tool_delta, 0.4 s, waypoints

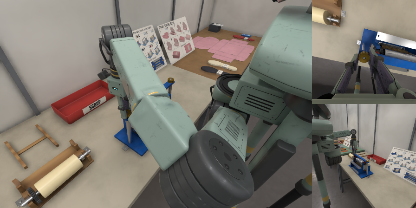R -93 393 423, 1 100 0, 39 0 92, 28. Base. Camera 1385, 2 65 76, 100 -3 0

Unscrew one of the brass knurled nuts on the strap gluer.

R501500500500500389490 B500500500
